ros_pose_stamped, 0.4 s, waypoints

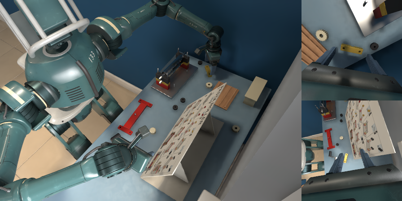R 458 -91 278, -7 57 -82, 100 5 -5, 50. L 380 575 49, 0 1 -100, -69 73 1, 94. Base. Camera 698 -301 950, -40 45 -80, 81 59 -7
right_pose: {position: {x: 0.4576, y: -0.0905, z: 0.2781}, orientation: {x: -0.665, y: -0.685, z: -0.188, w: 0.232}}
right_gripper: {position: 0.0503}
left_pose: {position: {x: 0.3800, y: 0.5754, z: 0.0487}, orientation: {x: 0.369, y: -0.929, z: -0.003, w: 0.000}}
left_gripper: {position: 0.0938}
base: {forward: 0.0000, left: 0.0000, turn_left: 0.000}

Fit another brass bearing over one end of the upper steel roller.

left_pose: {position: {x: 0.3802, y: 0.5748, z: 0.0167}, orientation: {x: 0.367, y: -0.930, z: -0.002, w: 0.004}}
base: {forward: -0.0001, left: 0.0001, turn_left: 0.000}
